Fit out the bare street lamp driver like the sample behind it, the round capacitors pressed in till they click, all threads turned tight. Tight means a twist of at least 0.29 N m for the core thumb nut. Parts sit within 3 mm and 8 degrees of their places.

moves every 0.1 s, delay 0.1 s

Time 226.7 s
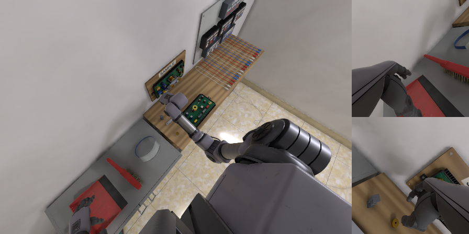C569 R485682344506599514419497559021t515522625i523571626m505544574r489540566l473538559e552651263 L405672196491600499563504423096t515512623i526395624m505394625r484394622l460398603e468619108

hold
R500501499
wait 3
B500501500
B500507500
B500519500
B500533500
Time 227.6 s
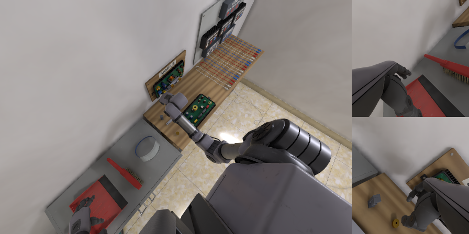C569 R485682343506599514419497559021t515522625i523571626m505544574r489540566l473538559e552651262 L405672195491600499563504423096t515512623i526395624m505394625r484394622l460398603e468619108

B500546500
B500556500
B500561500
B500565500
B501564499
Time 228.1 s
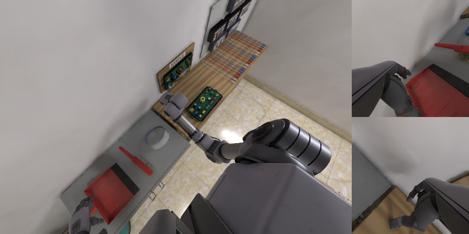C569 R482683342506599514419497559021t515522625i523571626m505544574r489540566l473538559e551651264 L403672195491600498563504423096t515512623i526395624m505394625r484394622l460398603e468619110

B501559499
B500549500
R502499503 B500539500
B500526500
B500512500
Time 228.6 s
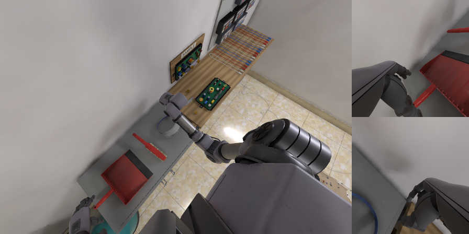C569 R484681344506599514419497559021t515522625i523571626m505544574r489540566l473538559e551650264 L404670196491600498563504422096t515512623i526395624m505394625r484394622l460398603e467617110

hold
hold
R507503508503508498500t500503500i500497500 B500501500
R512507514507517496500t501506499i500496499m500500499
R519511522510526493500t500502500i500499500m500499500
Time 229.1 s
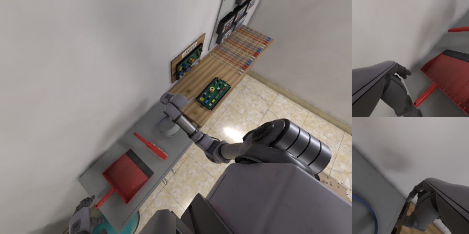C569 R485685345509598516424496565019t515523625i523570626m505544574r489540566l473538559e549653262 L403674196491600499563504422096t515512623i526395624m505394625r484394622l460398603e465621108

R525514530512532490500i500499500
R528514535513535487500
R527515534512536486500
R526515534509535485500m500501500
R525515533507532485500
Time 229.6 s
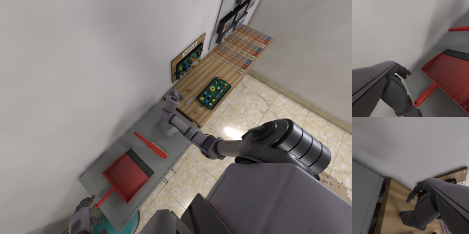C569 R500693361540590520471492595016t515525625i522568625m505543574r489540566l473538559e543652267 L403674196491600499563504422096t515512623i526395624m505394625r484394622l460398603e465621108

R519512525505523488500
R512509514503513493500
R505506505501506497500
hold
hold
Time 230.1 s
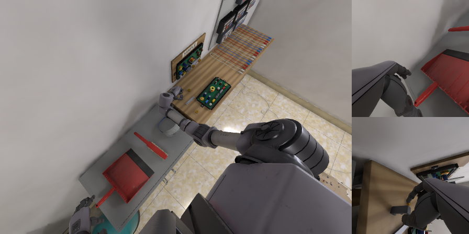C569 R507698370557582510499488599016t515525625i522568625m505544574r489540566l473538559e534647281 L403674196491600499563504422096t515512623i526395624m505394625r484394622l460398603e465621108

hold
R503509500t500502500i500499500
R505517501500499500500t500506500i500496500
R506518501
R503513501t500505500i500496500
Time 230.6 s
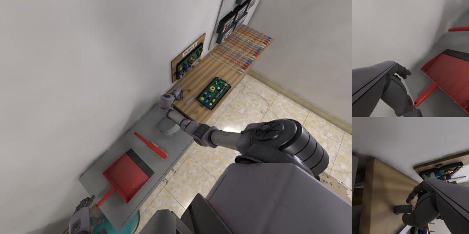C569 R509702370557582510498488599012t515528625i522566625m505544574r489540566l473538559e534647281 L403674196491600499563504422096t515512623i526395624m505394625r484394622l460398603e465621108

R501507500t500505500i500496500
Rt500505500i500496500
Rt500505500i500496500
Rt500503499i500497499
R500500500t501508497i499492497m500500498r500500498l500500499
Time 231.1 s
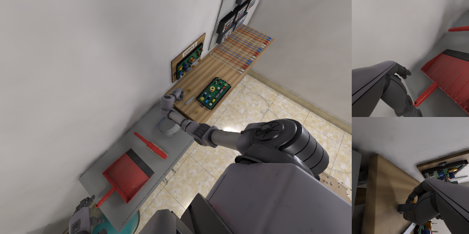C569 R509704370557582511498488599005t515533625i522562626m505544574r489540566l473538559e535647282 L403674196491600499563504422096t515512623i526395624m505394625r484394622l460398603e465621108

Rt502513495i499487495m500500497r500500497l500500497
Rt502514495i499487495m500500497
Rm500500497r500500497
Ri499487495m500500497r500500497l500500498
R500499500m500500497l500500498
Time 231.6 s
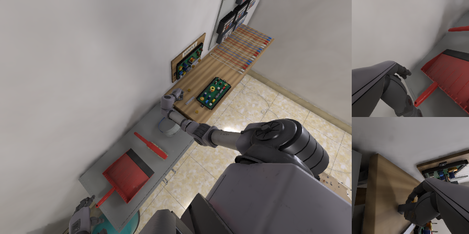C569 R509704370557582511498488599003t514534624i522561625m505544571r489540562l473538557e535647282 L403674196491600499563504422096t515512623i526395624m505394625r484394622l460398603e465621108

R499495500500500502500m500500497r500500497l500500498
R499491500498499507500t503513496m500500497l500500498
R501491499494497519500
R504494499490495532500m500500497r500501498l500501498
R507497499487494539500
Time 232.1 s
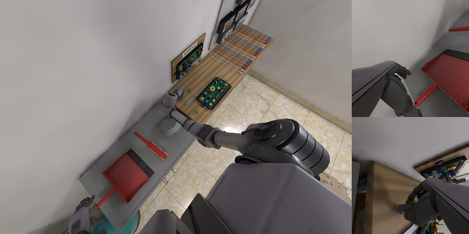C569 R509702370540591507497494600003t514534624i522561625m505544566r489540559l473538554e540649280 L403674196491600499563504422096t515512623i526395624m505394625r484394622l460398603e465621108

R506499500485493542500
R504500500483493542500t504513496m500501498r500501498l500501499
R504501499482494541500
R505502499483495536500
R504503500483495532500r500501500l500501499
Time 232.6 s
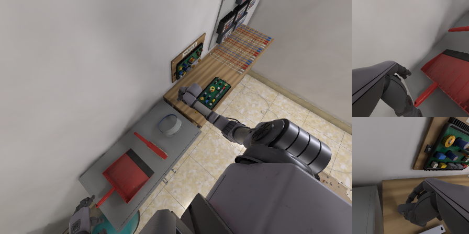C569 R508702368470593480482515597004t515534624i522561625m505545563r488542556l472539552e573648286 L403674196491600499563504422096t515512623i526395624m505394625r484394622l460398603e465621108

R503504501485496529500
R504506502489498522500
R504508502493499513500
R501505501496499506500
R500502501
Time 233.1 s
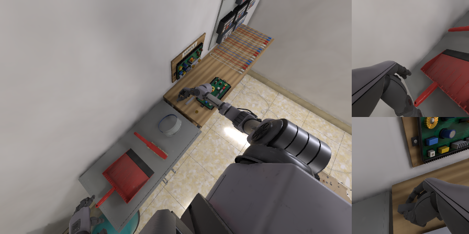C569 R508704367440570460468525592004t515534624i522561625m505545563r488543556l472540551e585640296 L403674196491600499563504422096t515512623i526395624m505394625r484394622l460398603e465621108

hold
hold
hold
R500503500500500501500
R500506500500500502500
R501507500499500502500
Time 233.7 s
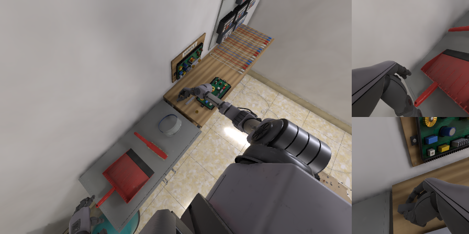C569 R508705367439568460468525591004t515534624i522561625m505545563r488543556l472540551e585640297 L403674196491600499563504422096t515512623i526395624m505394625r484394622l460398603e465621108

R500505500499500502500
R501504500
R500503500
R500502500
hold
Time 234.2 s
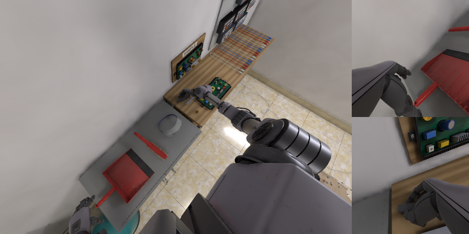C569 R508707367437566459467525591004t515534624i522561625m505545563r488543556l472540551e584640297 L403674196491600499563504422096t515512623i526395624m505394625r484394622l460398603e465621108

hold
Rt502510497i499490497
Rt501503499i500497499
Rt500499500i500501500
hold
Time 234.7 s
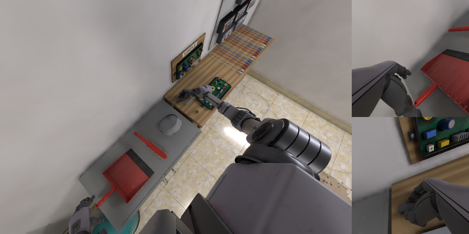C569 R508708367437566459467525591005t514533624i522562625m505545563r488543556l472540551e584640297 L403674196491600499563504422096t515512623i526395624m505394625r484394622l460398603e465621108

Rt500499500i500501500
R500499500t500499500
Rt500497500i500502500
hold
Rm500500501
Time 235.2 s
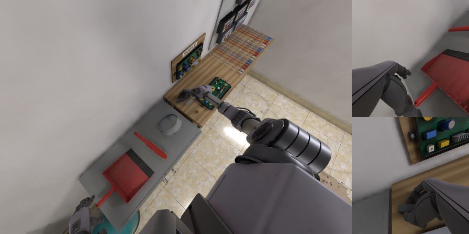C569 R508707367438566459467525591009t514531624i522564625m505545563r488543556l472540551e584640297 L403674196491600499563504422096t515512623i526395624m505394625r484394622l460398603e465621108

Rt501498500m500499505r500498505l500499504
Rt501498500m500498507r500499505
Ri500501500m500498508r500499505l500499504
Rm500500506r500499505l500499504
R500499500t500499500r500499505l500499504
R500498500m500501502r500499504l500499504
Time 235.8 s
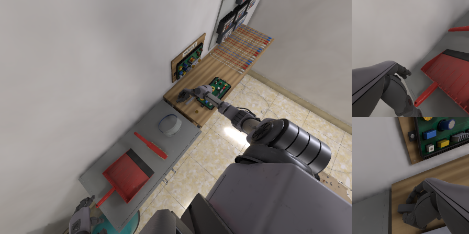C569 R508707367438566459467525591012t515528624i522565625m505543572r489541562l473539556e584640297 L403674196491600499563504422096t515512623i526395624m505394625r484394622l460398603e465621108

R500494500501500499500
R499491499502500497500m500500501
R498487498507500489500
R497484498513500481500
R495483497517500474500
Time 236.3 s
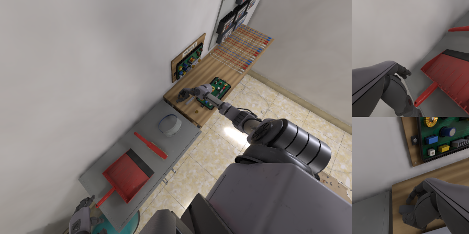C569 R508704367442572462469523592013t515527624i522566625m505544574r489540566l473538560e585640295 L403674196491600499563504422096t515512623i526395624m505394625r484394622l460398603e465621108

R495484497519500472500
R495487498516500476500
R497490499512500481500
R498495500507500489500
hold
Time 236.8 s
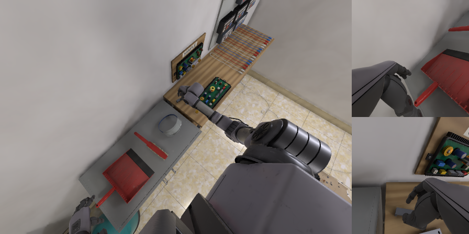C569 R508697367479597486476508597013t515527624i522566625m505544574r489540566l473538560e575648285 L403674196491600498563504422096t515512623i526395624m505394625r484394622l460398603e465621108

hold
hold
R500500500
Rt500496501i501506501m500500504
Rt500484503i502519503m500504523
Rt500471501i503528501m500527543
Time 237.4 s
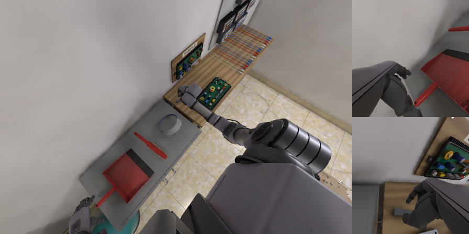C569 R508697367482598489476507597014t515527624i522567626m505544575r489540566l473538560e574648284 L403674196491600499563504422096t515512623i526395624m505394625r484394622l460398603e465621108

Rt500466498i503533498m500552545
Rt500475496m500556528
Rm500537508
Rm500518500
Rm500507500
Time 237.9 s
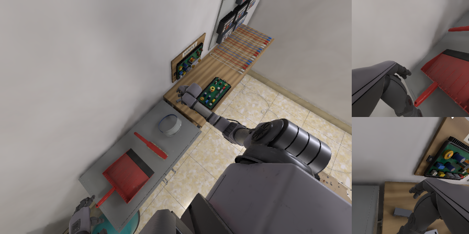C569 R508697367482598489476507597096t515490623i526603625m505599625r489540566l473538560e574648284 L403674196491600499563504422096t515512623i526395624m505394625r484394622l460398603e465621108

hold
hold
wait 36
R500500500500499499500t500508502i500498501m500498500
R500500500501498499500t500512502i499495501m500494500
R500500500501497498500t500514501i499491500m500491500
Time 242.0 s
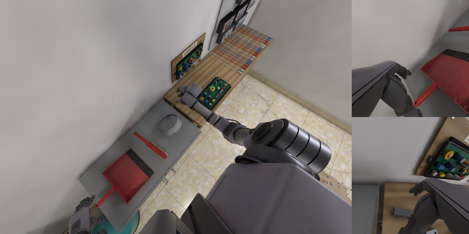C569 R508697367483598489475507597096t515491624i526603625m505605625r489540566l473538560e573648284 L403674196491600499563504422096t515512623i526395624m505394625r484394622l460398603e465621108

R500500500502497498500t500513500i499490500m500489500
R500500500502496498500t500510500i499491499m500489500
R500501500502496497500t500510500i499491500m500489500
R500501500501496497500t500511500i499490500m500489500
R499500500501496498500t500511500i499489500m500489500
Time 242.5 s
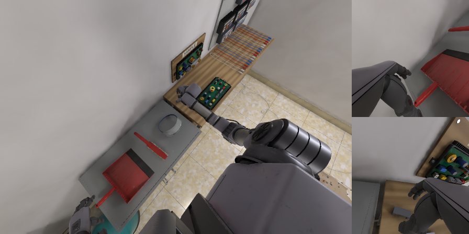C569 R508697367488599491469505595063t515510624i524587626m505589625r489540566l473538560e573648284 L403674196491600499563504422096t515512623i526395624m505394625r484394622l460398603e465621108

R500500500502496498500t500511500i499489500m500489500
R501500500502496498500t500509500i499489500m500489500
R500501500502497498500t500502500i500495500m500489500
R500500501502497498500t500502500i500495500m500495500
R500500500502496498500t500499500i500498500m500499500
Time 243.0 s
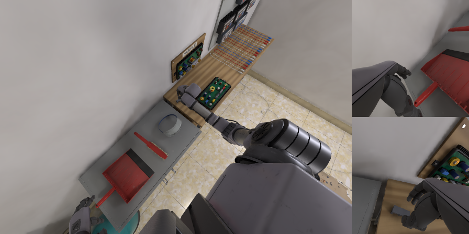C569 R508698367492599493463503593036t515522624i523573626m505572625r489540566l473538560e572649284 L403674196491600499563504422096t515512623i526395624m505394625r484394622l460398603e465621108

R500500500502496498500t500505499i500496499m500499499r500500499l500500499
R500501500502496498500t500501500i500498500m500498500r500500501l500499500
R500501500502496498500t500501500i500498500m500499500r500500501
R500500500502496498500t501505499i500496499m500497499r500500499l500500499
R500500500502497498500t500501500i500499500m500499500r500500499l500501500
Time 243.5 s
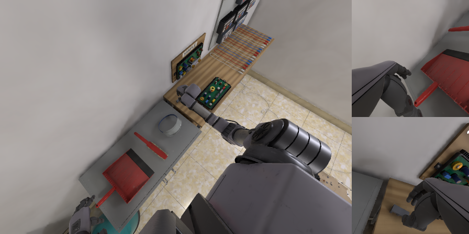C569 R509698368496600497456501590031t515524624i522569625m505570625r489540567l473537560e572649284 L403674196491600499563504422096t515512623i526395624m505394625r484394622l460398603e465621108

R500500500502497498500i500501500
R500501500502496498500r500500501l500500501
R500504500502497498500
R499507499t500499500
hold
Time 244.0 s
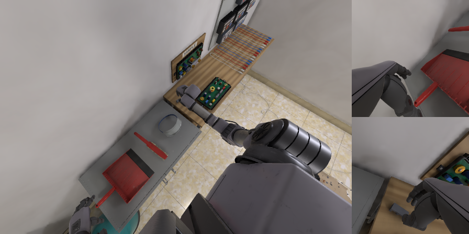C569 R509699368500600500452500587030t515525624i522569625m505569625r489540566l473538560e572649283 L403674196491600499563504422096t515512623i526395624m505394625r484394622l460398603e465621108

hold
hold
R500501500
hold
R498505499500499500500t500503500i500497500m500497500
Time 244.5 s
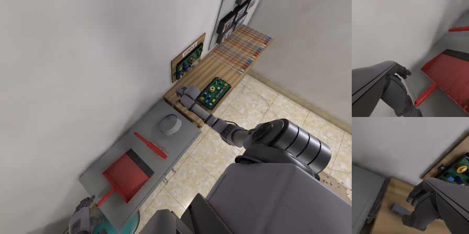C569 R508700367500600500452500588030t515524624i522569625m505569625r489540566l473538560e571649282 L403674196491600499563504422096t515512623i526395624m505394625r484394622l460398603e465621108

R496512499500498500500t500505500i500495500m500495500
R495517498m500495500
R496515498t500504500i500495500m500495500
R498509499t500504500i500495500m500495500
Ri500495500m500495500
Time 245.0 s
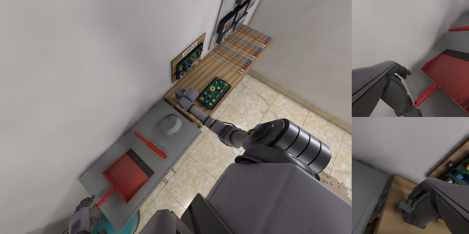C569 R507706367500600500450500587019t515530624i522564625m505563625r489540566l473538560e568650281 L403674196491600499563504422096t515512623i526395624m505394625r484394622l460398603e465621108

R500501500t500504500i500495500m500495500
Rt500503499i500498499m500498499
Rt501511496i500496498m500496497r500500498l500500498
Rt502519493i499492497m500493496r500500497
Rt502521493i499490497m500491496l500500497
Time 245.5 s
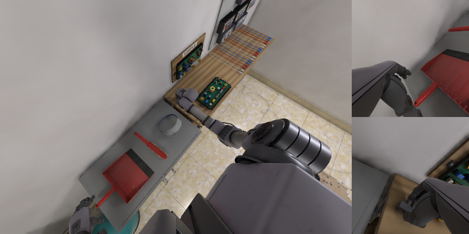C569 R507706367500600500450500587014t515532624i522561625m505560625r489540565l473538559e568650281 L403674196491600499563504422096t515512623i526395624m505394625r484394622l460398603e465621108

Rr500500497
R501495501500499500500r500500497l500500498
R504488503l500500498
R513475508500495500500i499489496m500490496r500500497l500500498
R524461515500490500500
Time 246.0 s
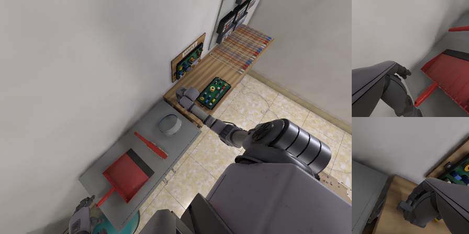C569 R508703367500600500449500586013t515533624i522561625m505561625r489540561l473538555e569650282 L403674196491600499563504422096t515512623i526395624m505394625r484394622l460398603e465621108

R529455518501488500500r500501497l500501498
R526459517501489501500
R517473510500492501500
R508486505499495500500r500501498l500501498
hold
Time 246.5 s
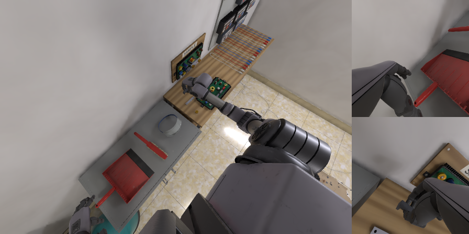C569 R519685375499600501435499576013t515533624i522561625m505560625r488541558l473539553e590639295 L403674196491600499563504422096t515512623i526395624m505394625r484394622l460398603e465621108

hold
hold
B497497500
B488489500
B476478500
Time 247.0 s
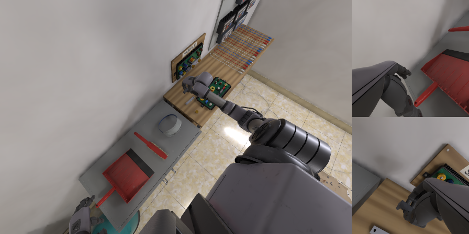C569 R520685375499600501434499575013t515533624i522561625m505560625r488542556l472539552e591638296 L403674196491600499563505422096t515512623i526395624m505394625r484394622l460398603e466621108

B465469500
B460464501
B462465501
B468471500
B479481500
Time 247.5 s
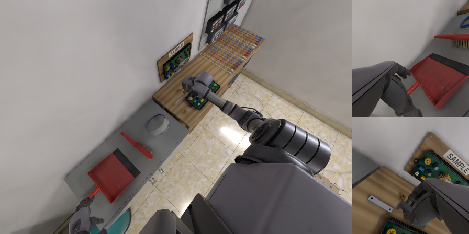C569 R524680372500600501434499575013t515533624i522560625m505560625r488542556l472539552e593632294 L408669194491600499563504422096t515512623i526395624m505394625r484394622l460398603e467616106

B491492500
hold
hold
hold
hold
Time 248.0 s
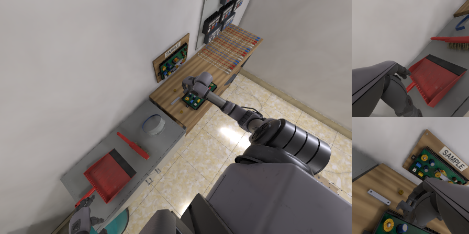C569 R522684375499600501434499575013t515533624i522560625m505560625r488542556l472539552e594637296 L405674197491600499562504422096t515512623i526395624m505394625r484394622l460398603e467620109

hold
hold
hold
R500500502
R500500512500499500500
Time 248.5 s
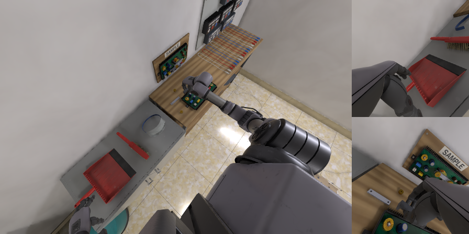C569 R522684375500600501434499575013t515533624i522560625m505560625r488542556l472539552e594637296 L405674197491600499562504422096t515512623i526395624m505394625r484394622l460398603e467620109

R501499523500497500500
R510498533501495501500
R522499536501493501500
R535501532501493501500
R542503523502493501500
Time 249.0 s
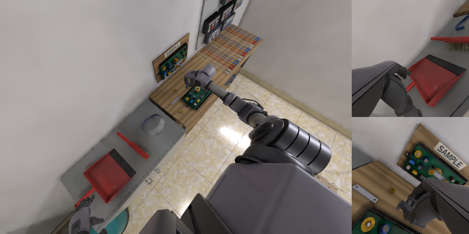C569 R528684389499600501428498570013t515533624i522560625m505560625r488542556l472539552e593632304 L405674197491600499562504422096t515512623i526395624m505394625r484394622l460398603e467620109

R542512506502493501500
R536518492501494501500
R525520488500496500500
R513514492500498500500
R504508497
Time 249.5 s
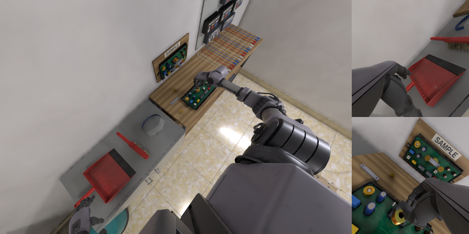C569 R546691390497600503422496562013t515533624i522560625m505560625r488542556l472539552e606622307 L405674197491600499562504422096t515512623i526395624m505394625r484394622l460398603e467620109

hold
hold
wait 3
R500499500
hold
hold
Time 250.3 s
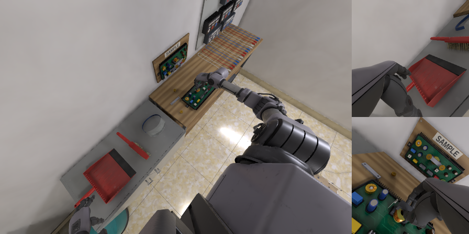C569 R546692389497600503422496562013t515533624i522560625m505560625r488542556l472539552e606622306 L405674197491600499562504422096t515512623i526395624m505394625r484394622l460398603e467620109

hold
R499502500501501500500
R499504500502503499500
R499506499501503499500
R499506499
R500506501
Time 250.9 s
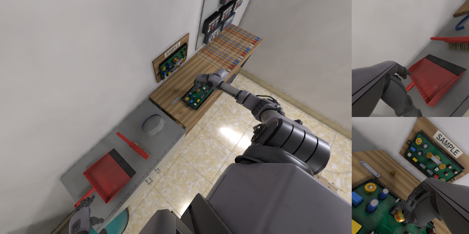C569 R546694389498600504424496564013t515533624i522560625m505560625r488542556l472539552e606624305 L405674197491600499562504422096t515512623i526395624m505394625r484394622l460398603e467620109

R501506501
R500505500
R499504500
hold
hold
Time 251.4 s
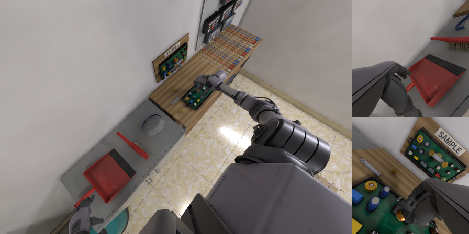C569 R546697389498600504423496564013t515533624i522560625m505560625r488542556l472539552e604626304 L405674197491600499562504422096t515512623i526395624m505394625r484394622l460398603e467620109

hold
hold
Rt502514496i499492497m500493497r500501500l500501499
R500499500t500505499i500497499m500498499l500501500
Rt500499500i500501500m500501500r500499500l500499500
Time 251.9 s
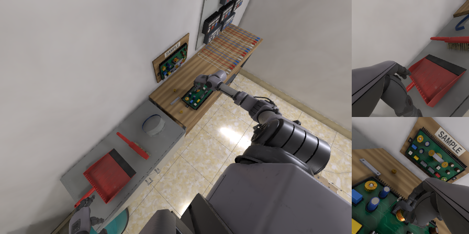C569 R546697389498600504423496564013t515532624i522560625m505560625r488542556l472540551e603626304 L405674197491600499562504422096t515512623i526395624m505394625r484394622l460398603e467620109

R500499500r500499500l500499501
R500498500i500501500m500501500
R500497500t500500499i500501500m500501500
R500493500500502500500t500498500i500503500m500503500
R500489500499505500500t500496500i500504500m500503500
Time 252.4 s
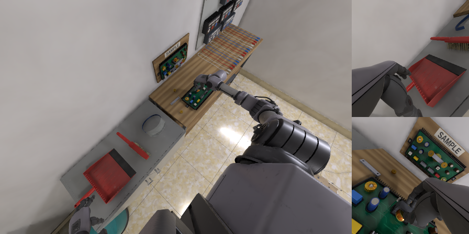C569 R546696389498600504424496565017t515531624i522563625m505562625r488542556l472539552e604625304 L405674197491600499562504422096t515512623i526395624m505394625r484394622l460398603e467620109

R500487500498510499500t500497500m500504500r500499504l500499503
R500488500497514499500t500498500r500499505l500499505
R499492501498511499500i500501500r500500507
Rr500499506l500499504
Rl500499503
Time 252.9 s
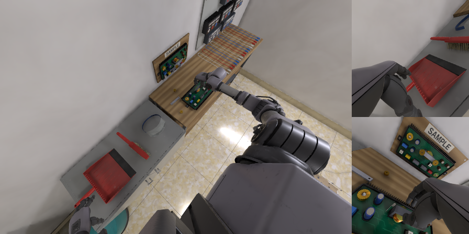C569 R546690389500600501436499576024t515527624i522566625m505567625r489541562l473538557e606624304 L405674197491600499562504422096t515512623i526395624m505394625r484394622l460398603e467620109

R500500499r500499503
hold
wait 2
Rt500496501i500506501m500496498
Rt500484503i502518503m500484486
Rt500471501i503530501m500479469
